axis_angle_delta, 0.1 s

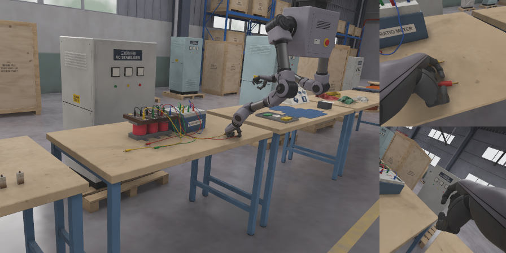R 511 -172 284, 42 43 -80, 61 51 60, 10, tips 15 29 108, 22 64 110, 5 43 75, -11 40 66, -27 38 59. L 258 226 2, 2 -49 -87, -96 -25 11, 10, tips 15 -29 109, 22 -64 110, 5 -44 74, -11 -40 66, -27 -37 60. Base. Camera -1101 1572 552, 79 -56 -26, -57 -82 7

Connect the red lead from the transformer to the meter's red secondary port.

right position: 0.0 0.0 0.0; rotation: 0.58 0.70 0.42 0.1; gripper: 1.0; thumb: 0.0 0.0 0.0; index: -0.1 0.0 0.0; middle: 0.0 0.0 0.1; ring: 0.0 0.0 0.0; little: 0.0 0.0 0.0
left position: 0.0 0.0 -0.5; rotation: 0.99 0.09 0.14 0.1; gripper: 1.0; thumb: 0.0 0.0 0.0; index: 0.0 0.0 0.0; middle: 0.0 0.0 0.0; ring: 0.0 0.0 0.0; little: 0.0 -0.1 0.0
base: 0.0 0.0 0.0
